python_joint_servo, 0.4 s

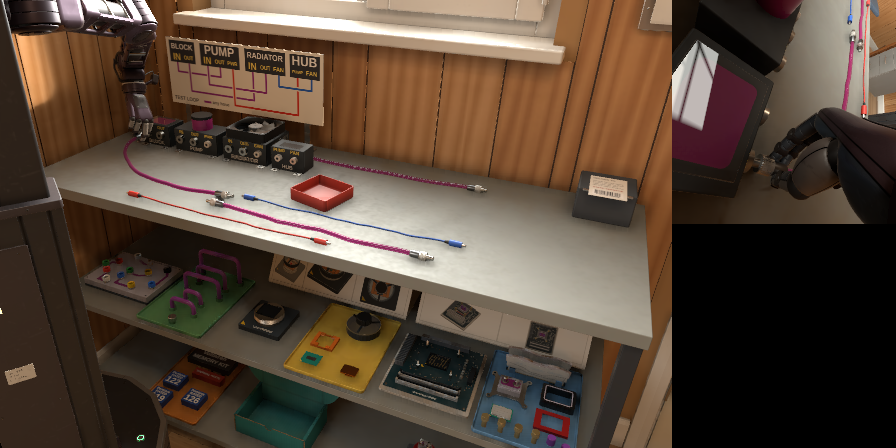R joints 75 50 -114 53 -69 77 -19, 455 -392 39, 25 27 -93, -94 -19 -30, 7, tips 7 28 104, 20 45 105, 6 50 106, -9 36 47, -18 35 43. Torso joints 695. Base. Camera -1130 -87 592, 75 -45 -48, -51 -86 2
arm.servo_j([1.309, 0.870, -1.997, 0.922, -1.202, 1.349, -0.331])
arm.gripper.move(0.007)
arm.move_thumb(0.007, 0.028, 0.104)
arm.move_index(0.020, 0.045, 0.105)
arm.move_middle(0.006, 0.050, 0.106)
arm.move_ring(-0.009, 0.036, 0.047)
arm.move_little(-0.018, 0.035, 0.043)
torso.move(0.695)
base.move(0.000, 0.000, 0.000)

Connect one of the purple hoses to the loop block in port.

arm.servo_j([1.266, 0.782, -1.970, 0.672, -1.164, 1.409, -0.477])
arm.gripper.move(0.000)
arm.move_thumb(0.019, 0.070, 0.079)
arm.move_index(0.015, 0.024, 0.094)
arm.move_middle(0.003, 0.025, 0.092)
arm.move_little(-0.018, 0.034, 0.044)
